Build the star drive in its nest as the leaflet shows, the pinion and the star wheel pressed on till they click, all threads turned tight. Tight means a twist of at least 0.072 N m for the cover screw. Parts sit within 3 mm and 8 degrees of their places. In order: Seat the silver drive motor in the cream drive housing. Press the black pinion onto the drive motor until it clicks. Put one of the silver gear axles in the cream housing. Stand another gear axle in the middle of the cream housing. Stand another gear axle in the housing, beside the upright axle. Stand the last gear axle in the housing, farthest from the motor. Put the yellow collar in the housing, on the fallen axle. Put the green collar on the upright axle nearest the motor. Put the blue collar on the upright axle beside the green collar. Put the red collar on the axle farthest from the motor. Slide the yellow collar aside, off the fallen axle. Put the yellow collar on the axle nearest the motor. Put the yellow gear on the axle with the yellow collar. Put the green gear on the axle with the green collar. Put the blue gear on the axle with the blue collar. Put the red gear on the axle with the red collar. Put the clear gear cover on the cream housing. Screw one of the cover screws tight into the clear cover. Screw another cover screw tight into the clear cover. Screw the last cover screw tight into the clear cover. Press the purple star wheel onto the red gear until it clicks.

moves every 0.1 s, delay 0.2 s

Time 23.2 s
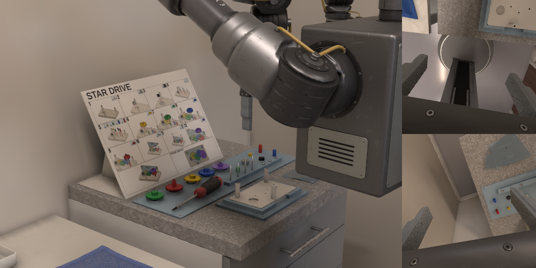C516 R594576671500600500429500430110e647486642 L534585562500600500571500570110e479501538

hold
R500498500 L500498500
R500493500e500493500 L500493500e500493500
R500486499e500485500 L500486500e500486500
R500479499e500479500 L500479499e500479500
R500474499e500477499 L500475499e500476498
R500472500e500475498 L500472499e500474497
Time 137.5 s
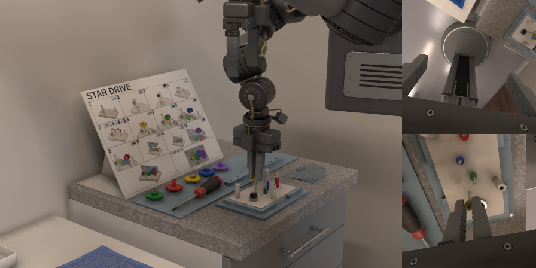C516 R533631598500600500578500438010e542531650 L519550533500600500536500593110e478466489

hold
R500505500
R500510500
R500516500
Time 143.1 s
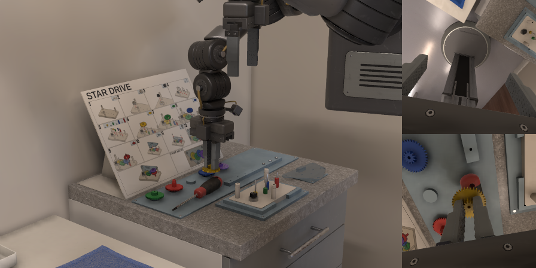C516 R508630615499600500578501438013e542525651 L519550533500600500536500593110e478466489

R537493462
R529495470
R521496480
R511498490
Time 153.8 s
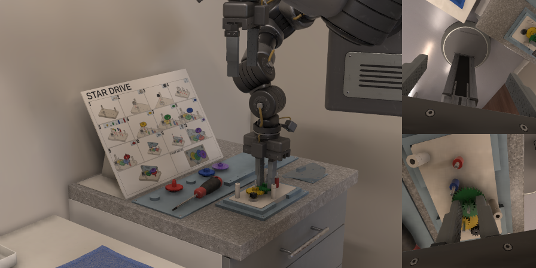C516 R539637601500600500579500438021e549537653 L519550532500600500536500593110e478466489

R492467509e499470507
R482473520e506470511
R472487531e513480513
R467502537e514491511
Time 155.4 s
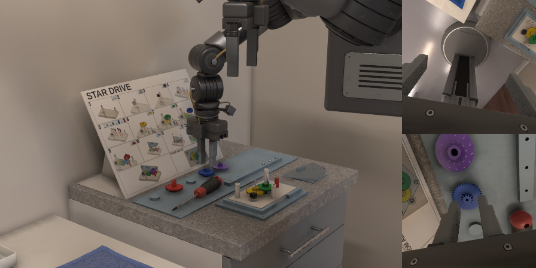C516 R502637643501600500579499438026e548528655 L519550533500600500536500593110e479466489

hold
R500504499
R499509499
R500512499
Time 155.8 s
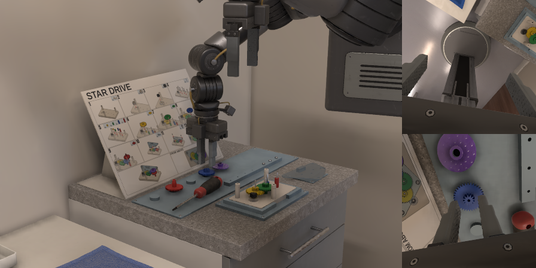C516 R502637643500600500579500438026e548529655 L519550533500600500536500593110e479466489

R500510500
R501506501
R500502500
hold
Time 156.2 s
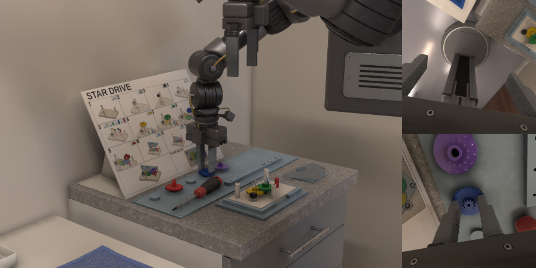C516 R502642643500600500579500438026e547532654 L519550533500600500536500593110e479466489

R500500500500500500474
hold
hold
hold
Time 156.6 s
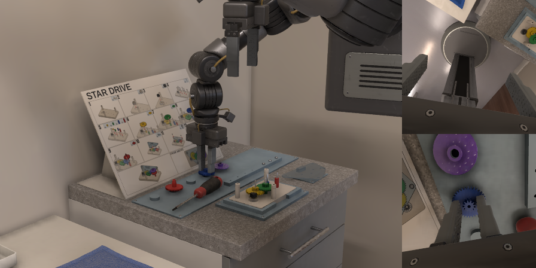C516 R502642643500600500579500438015e547532654 L519550533500600500536500593110e479466489

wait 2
R501491498
R504483495
R515479484
R527482471
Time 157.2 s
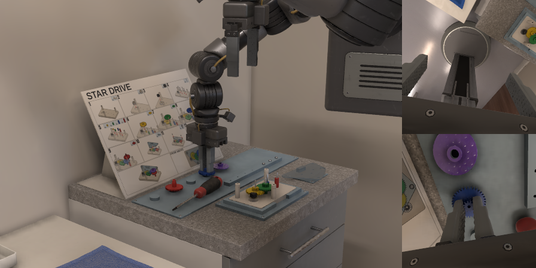C516 R502641643500600500579500438013e548531654 L519550533500600500536500593110e479466489

R535484463e513490511
R538487459e509494507
R539489457e505496504
R538489457
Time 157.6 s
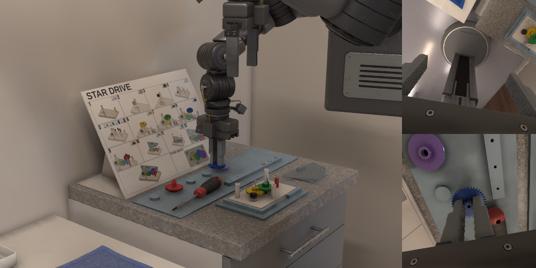C516 R511633633500600500579500438013e553527659 L519550533500600500536500593110e479466488

R537490460
R534491463
R527492470
R519494479500500500500
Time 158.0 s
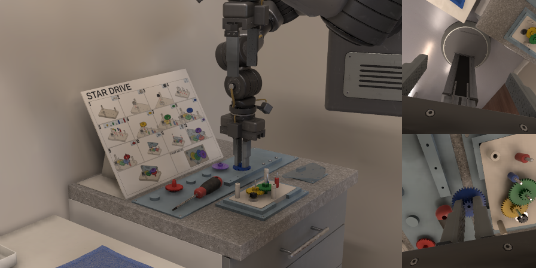C516 R527629616500600500579500438013e554526659 L519550532500600500536500593110e479466489

R510498490
R504500497
R500500500
hold
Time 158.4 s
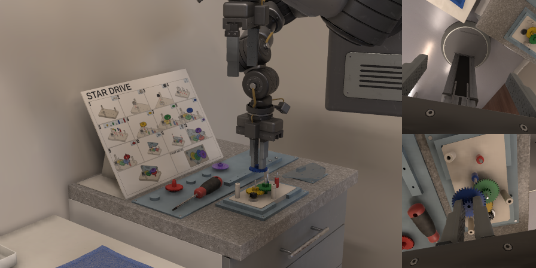C516 R535626606500600500579500438013e551527657 L519550532500600500536500593110e479466489

R501500500
R506501501
R512502503
R514503505
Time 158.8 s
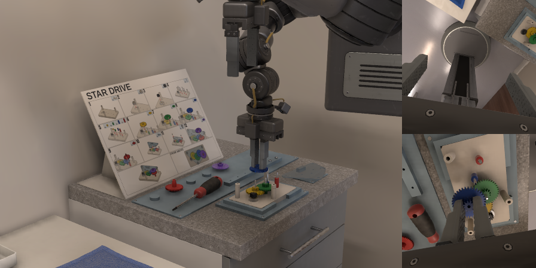C516 R535626607500600500579500438013e551527657 L519550533500600500536500593110e479466489

R513505505
R508507503e504502502
R503508501
R499507499
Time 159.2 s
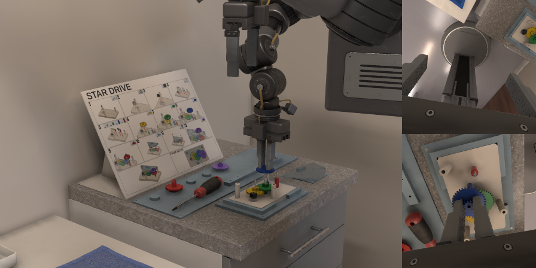C516 R540627608500600500578500438013e555529660 L519550533500600500536500593110e479466489

R500506499
R500504500
hold
hold
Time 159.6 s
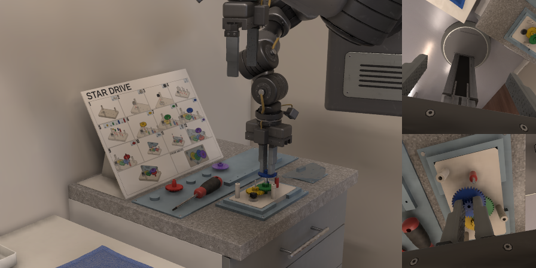C516 R541631608500600500579500438013e555530659 L519550532500600500536500593110e478466489

hold
R500503499
R500507499
R500510500
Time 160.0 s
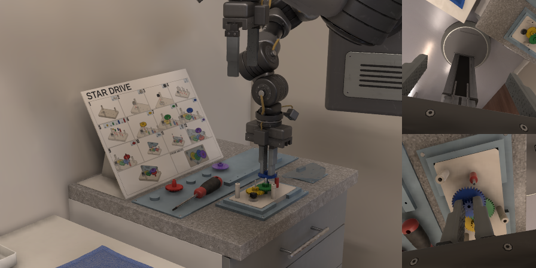C516 R541631608500600500579500438013e556531659 L519550533500600500536500593110e478466489

R500510500500500500510
R500506500500500500508
R500502500
hold
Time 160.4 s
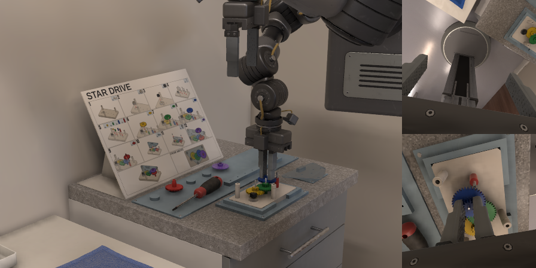C516 R541635608500600500579500438013e556533659 L519550532500600500536500593110e478466489

hold
hold
hold
R500491500500500500503
R497482500
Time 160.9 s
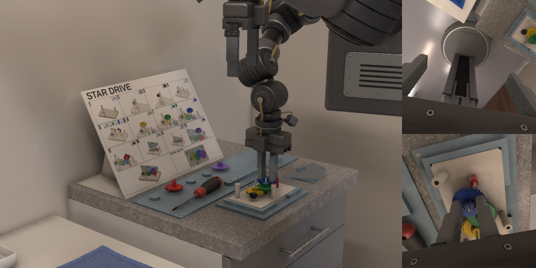C516 R541635608500600500579500438021e556534659 L519550532500600500536500593110e478466489

R482477501
R466480503
R452490504
R445503505e476494484
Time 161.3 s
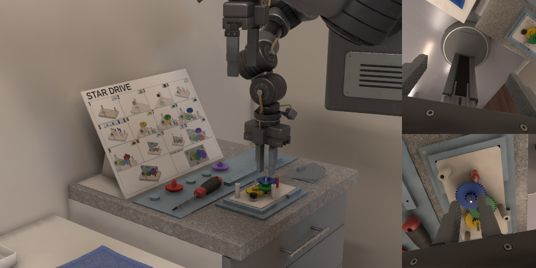C516 R539629609500600500579500438024e555530659 L519550533500600500536500593110e478466489

R441509506
R441509506
R442509506
R443509505
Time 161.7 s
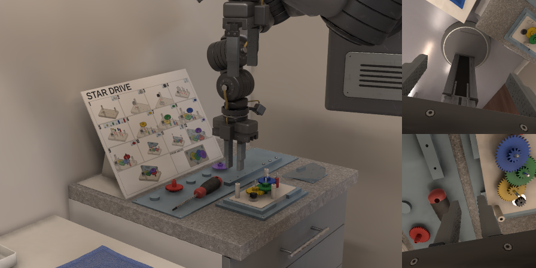C516 R517629611500600500579500438024e545526653 L519550533500600500536500593110e479466489

R445508505e472504470
R448508505e473504468
R458506504
R473504502
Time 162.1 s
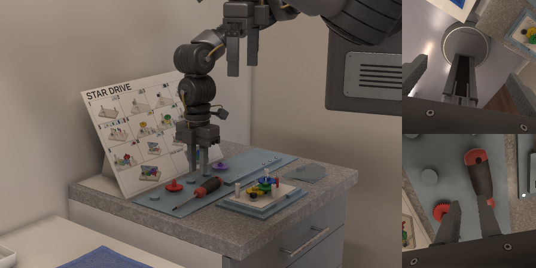C516 R494632613501600500578499438024e534529643 L519550533500600500536500593110e479466489

R487502501
R496501501
hold
hold
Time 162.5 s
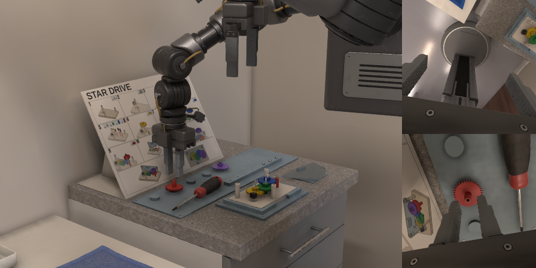C516 R481634615501600500579500438024e528530634 L519550532500600500536500593110e479466489

R500507500
R500514500
R500519500
R500518500
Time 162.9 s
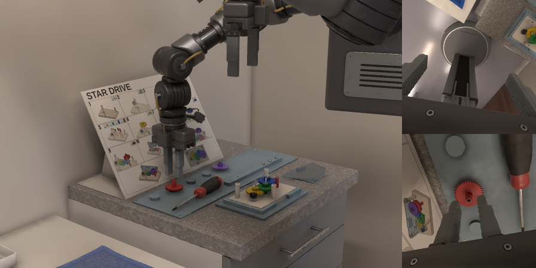C516 R481635615500600500579500438024e528531633 L519550533500600500536500593110e478466489

R500511500
hold
hold
R501500500500500500476
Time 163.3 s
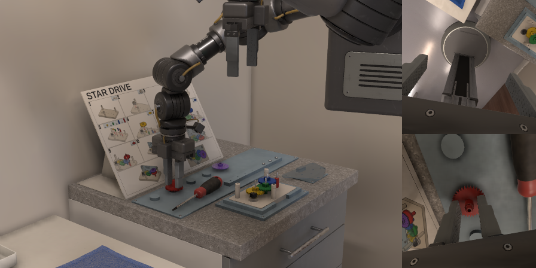C516 R481642615500600500579500438024e527536631 L519550533500600500536500593110e478466489

hold
R500500500
hold
hold
hold
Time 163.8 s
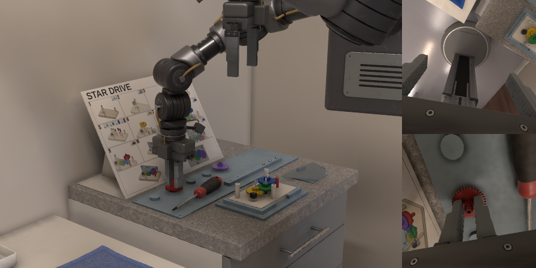C516 R481642615500600500579500438012e527536631 L519550533500600500536500593110e478466489

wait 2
R502491500
R507483499
R523480498
R540483497e519485531
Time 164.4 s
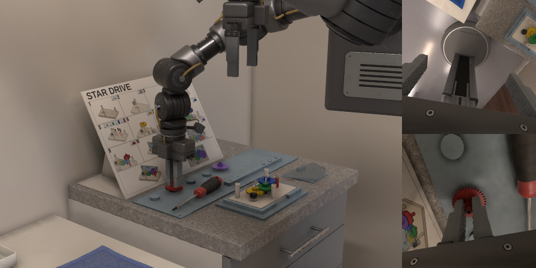C516 R481641615500600500579500438011e528535631 L519550533500600500536500593110e478466489

R552486496e526487535
R557489495e527491532
R558491495e528495529
R558492495e528497526
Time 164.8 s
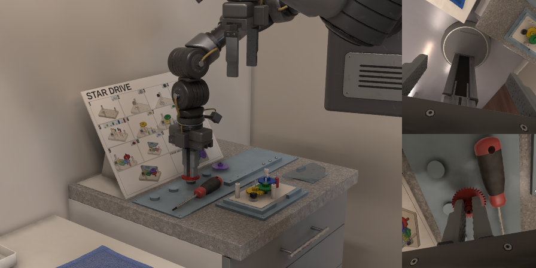C516 R495634614500600501579501438011e535529643 L519550532500600500536500593110e478466489

R558492494e527499523
R558492494e525499520
R556492495e523499517
R552492496e521500514
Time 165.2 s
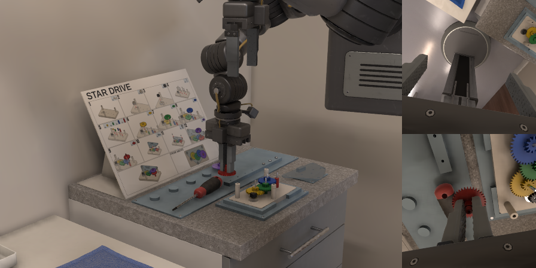C516 R518630611499600500579501438011e547528654 L519550533500600500536500593110e478466489

R541494496e515501509
R528496497
R513498498
R504499499
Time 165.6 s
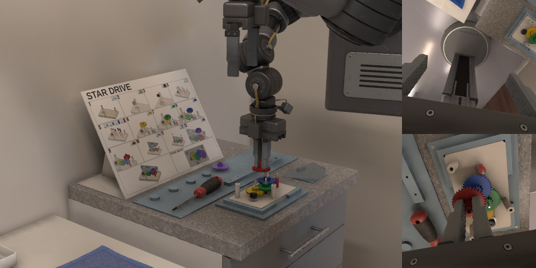C516 R539627609500600500579501438011e555527660 L519550533500600500536500593110e478466489

hold
hold
R506501504
R512502507
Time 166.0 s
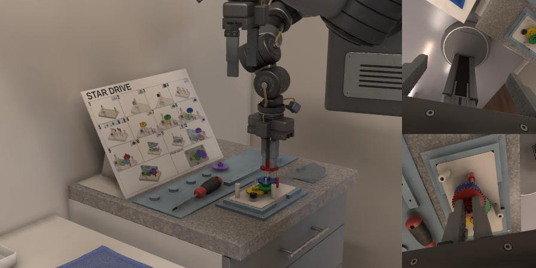C516 R542626609500600500579500438011e556528661 L519550533500600500536500593110e478466489

R515504507
R512505506
R507507504
R502507501
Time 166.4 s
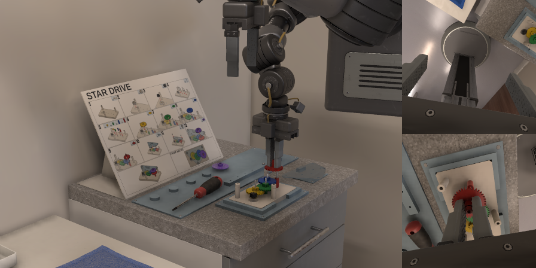C516 R546627611500600500579500438011e560528663 L519550533500600500536500593110e478466489

R499507500
R499506499
R500504499
hold
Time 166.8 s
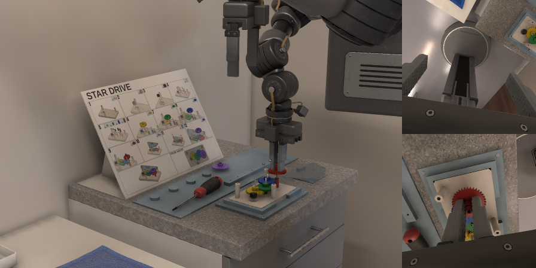C516 R548630612500600500579500438011e563530663 L519550533500600500536500593110e479466489

hold
hold
R500505500
R500510500500500500510
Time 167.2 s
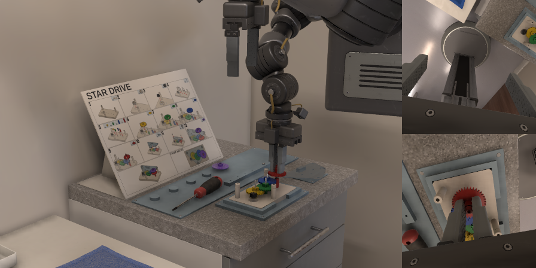C516 R548631612500600500579500438011e563531663 L519550533500600500536500593110e479466489

R500508500500500500508
R500503500
hold
hold
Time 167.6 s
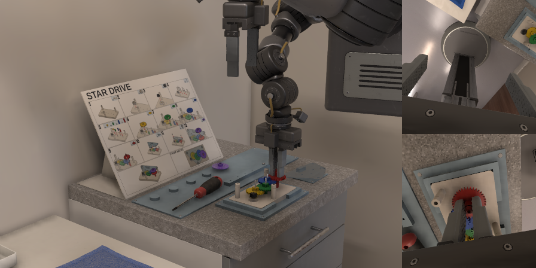C516 R548634612500600500579500438015e563533663 L519550533500600500536500593110e479466489

hold
R500493500
R501484501500500500509
R502472503500501500500
R505466507500502500500e506473508
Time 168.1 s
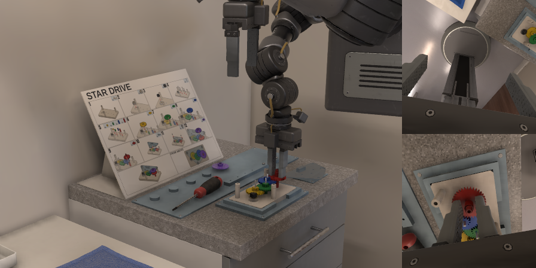C516 R548633612500600500579500438019e563533663 L519550533500600500536500593110e478466489

R512474520500502500500e525475515
R520489533500502500500
R526504541500503500500
R527512543500503500500
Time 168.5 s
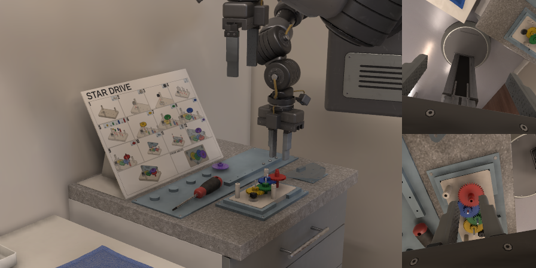C516 R550621615500600500577500437028e567523667 L519550532500600500536500593110e479466489

R526516544500503500500
R524516541500503500500
R523516538500503500500
R520515533500503500500
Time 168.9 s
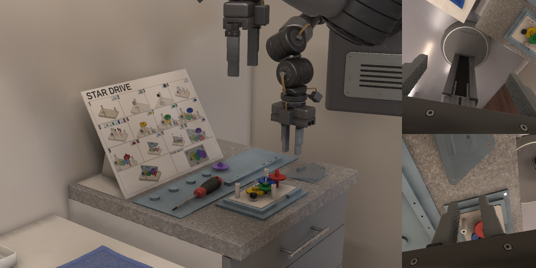C516 R561625632500600500575500434028e593523673 L519550533500600500536500593110e479466489

R514515523
R507514512501502500500
R502510504e497502500
Re496500500
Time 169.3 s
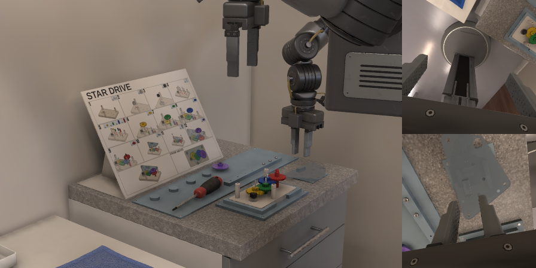C516 R569631646500600499572500431028e608523674 L519550532500600500536500593110e478466488

hold
hold
R500508499
R500517499
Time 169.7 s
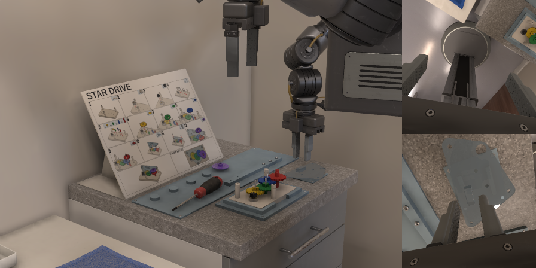C516 R569634647500600500571500430028e607523674 L519550533500600500536500593110e479466489

R500521499e495514498
R499519500
R500512500
hold
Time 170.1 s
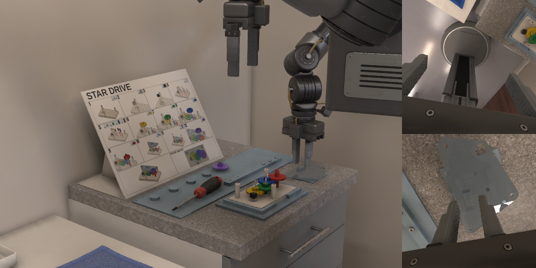C516 R569640646500600500571500430028e605527673 L519550533500600500536500593110e479466489

hold
R501500500500500500472
hold
R500500500
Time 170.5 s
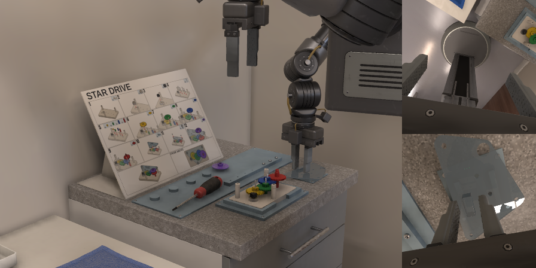C516 R569643647500600500571500430028e604529673 L519550533500600500536500593110e478466489

hold
hold
hold
hold
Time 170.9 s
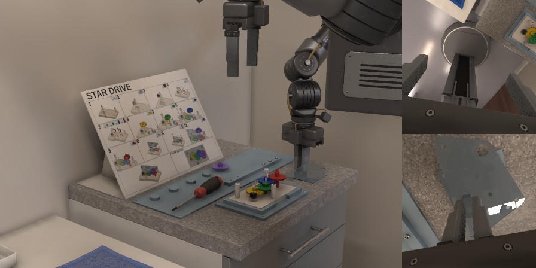C516 R569643647500600500571500430011e604529673 L519550533500600500536500593110e478466489

hold
R500491499
R498481497500499500500
R491470490500498500500
R483465479500498500500
R473471468500498500500
